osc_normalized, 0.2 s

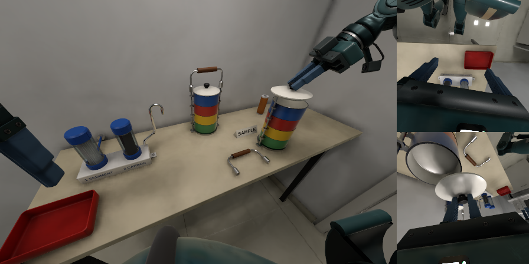R 452 -383 271, 23 57 -79, -93 38 0, 23. L 241 198 263, 0 0 -100, 0 100 0, 110. Base. Camera 114 -17 400, 78 -16 -61, -20 -98 0

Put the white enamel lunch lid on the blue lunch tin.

[0.035, -0.077, 0.000, 0.000, 0.000, 0.000, 1.00, 0.000, 0.000, 0.000, 0.000, 0.000, 0.000, -1.00, 0.000, 0.000, 0.000]
